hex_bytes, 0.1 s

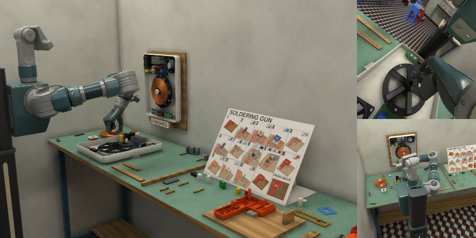R -319 514 1921, 6 100 -7, -68 0 -73, 4, tips 18 33 106, 18 59 108, 6 45 62, -10 43 56, -22 41 51. Base. Camera 605, 0 22 98, 100 1 0

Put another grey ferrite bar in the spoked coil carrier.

7467F58827FB80387DFFF800800800800800800800800800800800800800800800800800800
